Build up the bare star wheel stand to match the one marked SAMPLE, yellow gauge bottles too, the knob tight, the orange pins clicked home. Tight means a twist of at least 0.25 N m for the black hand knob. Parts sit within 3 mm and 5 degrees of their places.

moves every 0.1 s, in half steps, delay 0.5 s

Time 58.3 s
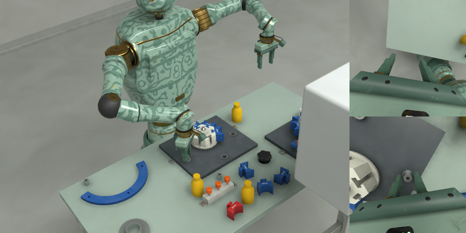C537 R484809590500600500466500406031e420726575 L586779716500600500419500441064e568723786

R592498429
R595500426
R584508435
R565522452499498498500
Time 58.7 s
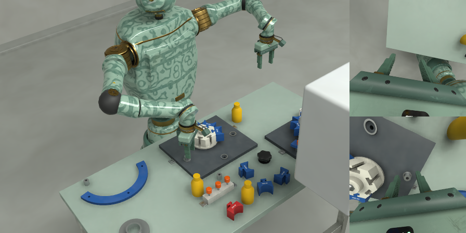C537 R492801584500600500466500406042e425722575 L586779716500600500419500441064e568723786

R542530469
R518528484
R505522493497500500500
R500512497
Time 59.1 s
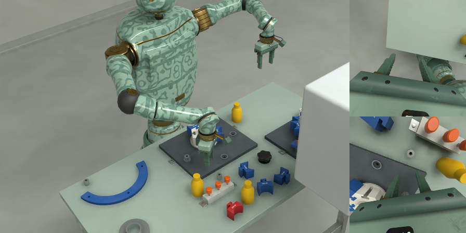C537 R510802569500600501466501406042e443726578 L586779716500600500419500441064e568723786

hold
R498502501
hold
hold
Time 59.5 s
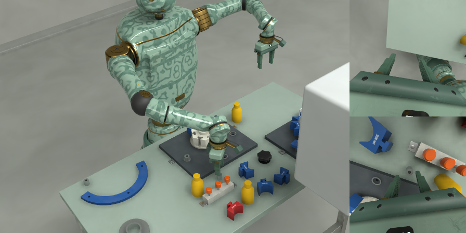C537 R516807565500600501466500406042e450731581 L586779716500600500419500441064e568723786

hold
R499504498
R497512497
R499524496
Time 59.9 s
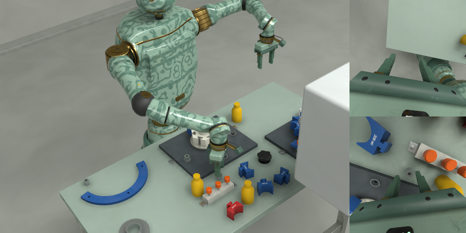C537 R516808565500600500467500406042e450731581 L586779716500600500419500441064e568723786

R499530496
R499526498
R499518498
R500508500499502498500
R500504500499502498460
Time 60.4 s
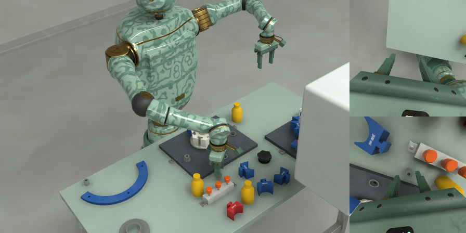C537 R516810564500600500467500406042e450733582 L586779716500600500419500441064e568723786

R498502501500500500460
R498500501500500500461
R500498500500500500500
hold
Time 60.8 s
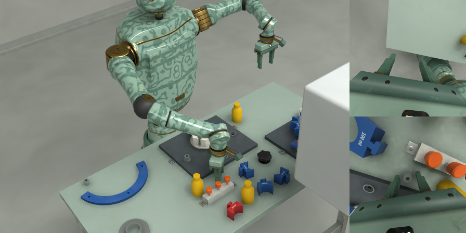C537 R516815563500600500467500406042e451736583 L586779716500600500419500441064e568723786

R498490501
R500476506
R505456524e496466493
R513442549
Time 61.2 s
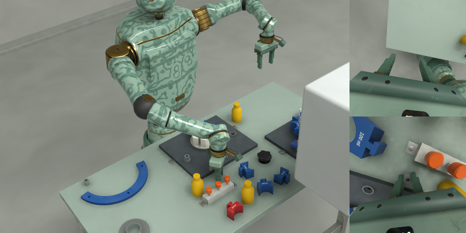C537 R516815564500600500466500406021e451736583 L586779716500600500419500441064e568723786

R522452584
R526474607
R524494601
R518504577
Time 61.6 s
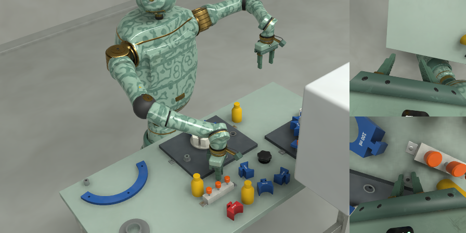C537 R516812564500600500466500406021e450732582 L586779716500600500419500441064e568723786

R511514543
R504520517
R500516503
hold
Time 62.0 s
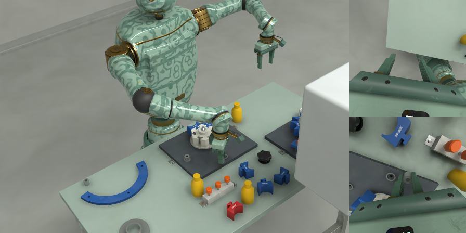C537 R521804582500600499466499406021e453727582 L586779716500600500419500441064e568723786

hold
hold
hold
hold
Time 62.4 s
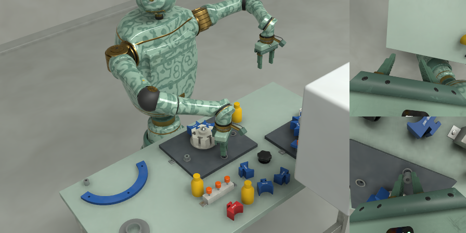C537 R523808590500600500466500406021e456729584 L586779716500600500419500441064e568723786

hold
R498500501
R500502503503500500500
R501504502
R500506500
R498510501
R498512501
R500510500
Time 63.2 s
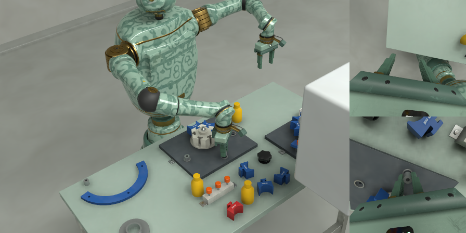C537 R523808590500600500466500406021e456729584 L586779716500600500419500441064e568723786

R500510500
hold
R498504501
hold
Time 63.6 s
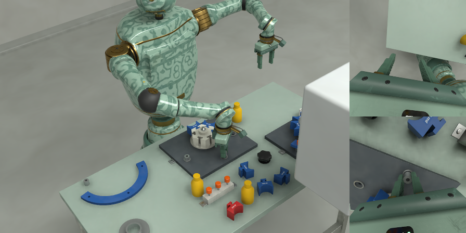C537 R523810590500600501466501406021e456731584 L586779716500600500419500441064e568723786

R500500500500500500500
hold
hold
hold
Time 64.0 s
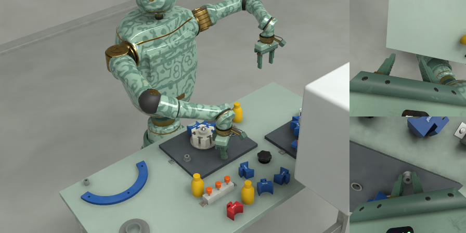C537 R523812590500600501466501406021e456731584 L586779716500600500419500441064e568723786

R498500501
hold
R498500501500500500510
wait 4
R500492500
R500484500
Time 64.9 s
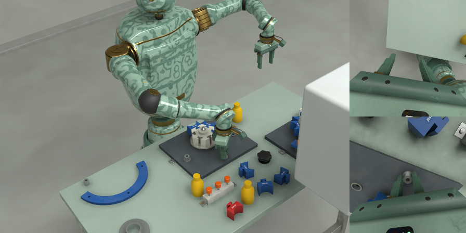C537 R523812590500600500466500406031e456731584 L586779716500600500419500441064e568723786

R493466498
R485446497500500500511
R459444493
R427460489
R398480482
R380492477
